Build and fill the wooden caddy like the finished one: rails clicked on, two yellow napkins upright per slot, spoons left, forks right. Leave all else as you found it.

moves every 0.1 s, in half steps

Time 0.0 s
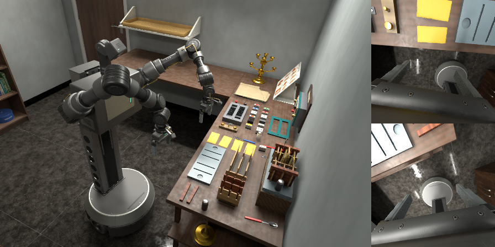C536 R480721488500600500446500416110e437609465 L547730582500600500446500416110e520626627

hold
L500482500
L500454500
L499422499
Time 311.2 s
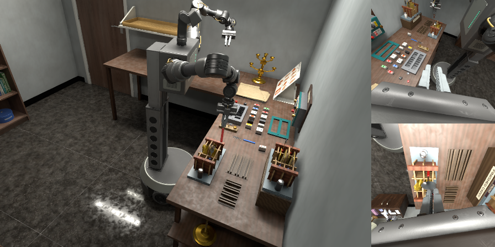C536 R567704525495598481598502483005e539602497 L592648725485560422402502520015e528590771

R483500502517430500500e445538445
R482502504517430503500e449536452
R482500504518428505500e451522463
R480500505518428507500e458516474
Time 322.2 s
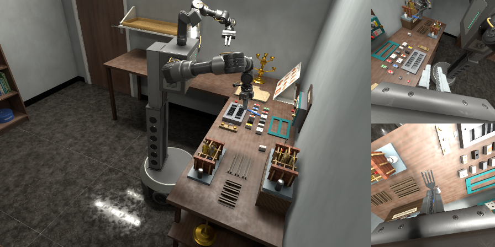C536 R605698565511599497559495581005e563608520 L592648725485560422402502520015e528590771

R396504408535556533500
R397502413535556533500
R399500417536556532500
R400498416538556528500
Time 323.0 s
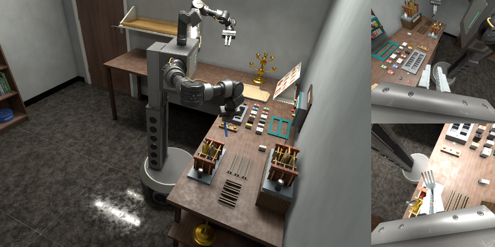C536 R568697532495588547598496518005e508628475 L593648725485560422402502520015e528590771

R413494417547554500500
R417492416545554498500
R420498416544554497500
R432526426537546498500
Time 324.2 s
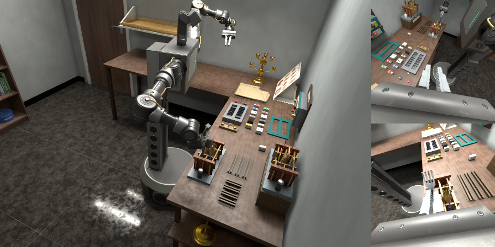C536 R541714505535555576591501458005e461648476 L592648725485560422402502520015e528590771

hold
hold
hold
R500512500501492499500
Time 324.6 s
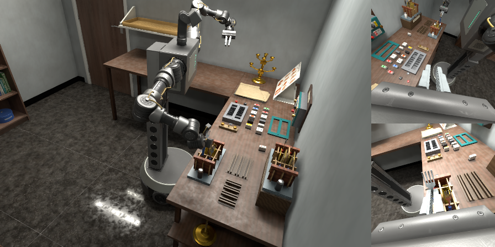C536 R542714505535555576591501458005e461648476 L592648725485560422402502520015e528590771

R500528500504488499500
R500550497504490499500
R499564493
R495570491
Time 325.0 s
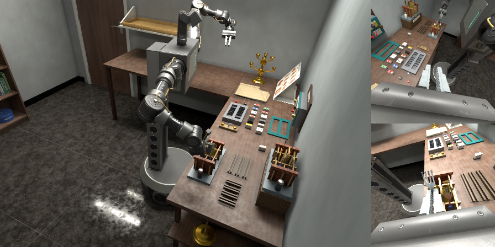C536 R542723505530553579593501464005e469647474 L593648725485560422402502520015e528590771

R495566491
R496554493
R497540494
R499530496
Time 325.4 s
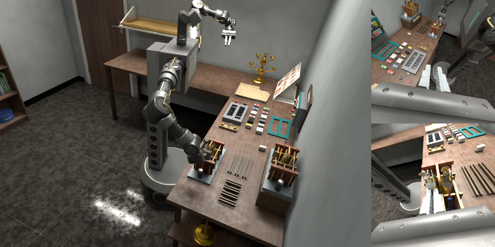C536 R541734503531553579593501463005e476648473 L592648725485560422402502520015e528590771

R497524497
R499514499
hold
hold
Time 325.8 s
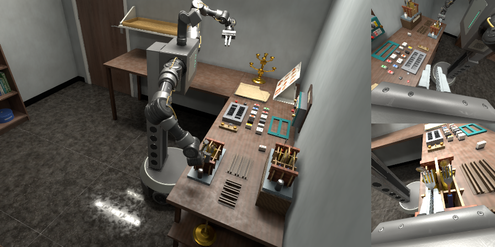C536 R540738503531553579593501463005e478649473 L592648725485560422402502520015e528590771

hold
R500500500500500500517
hold
hold
hold
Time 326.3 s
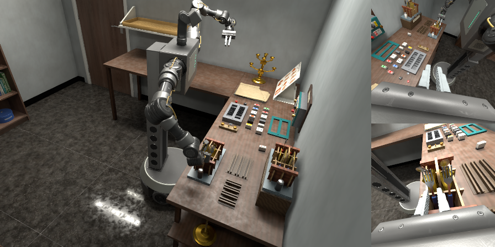C536 R541738503531553579593501463022e478649473 L592648725485560422402502520015e528590771

hold
hold
R496494490
R488484470
R481466451
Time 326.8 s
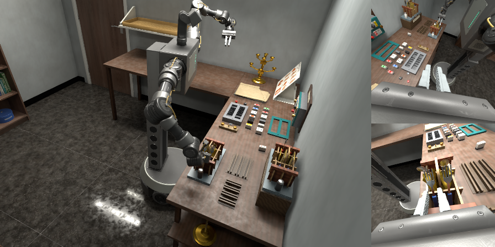C536 R539736500531554579593501463022e477649473 L592648725485560422402502520015e528590771

R477444444
R474428444
R474422444
R477426450
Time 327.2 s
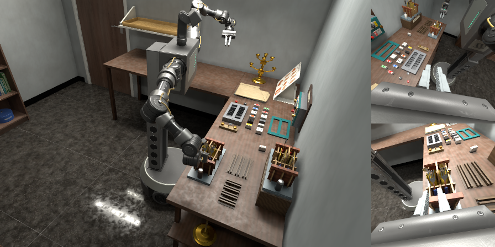C536 R534723489531554578593500463022e473647473 L592648725485560422402502520015e528590771

R483442461
R489462477
R496482490
hold
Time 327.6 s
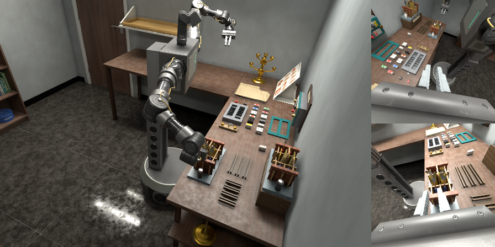C536 R532715483531554578593500463022e474646473 L592648725485560422402502520015e528590771

hold
hold
hold
hold
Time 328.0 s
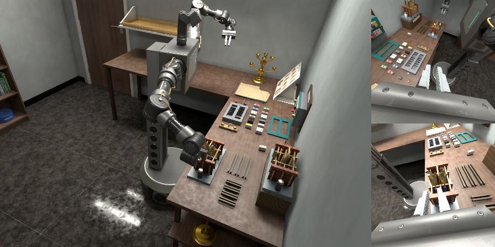C536 R532715483531553579593501463022e475646473 L592648725485560422402502520015e528590771

hold
hold
hold
hold
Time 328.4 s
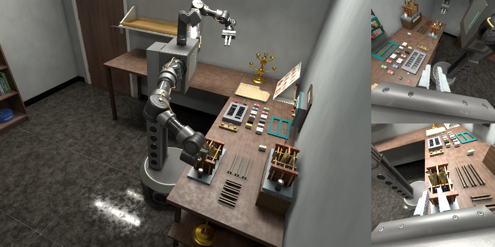C536 R532715483531553579593501463022e475646473 L592648725485560422402502520015e528590771

done
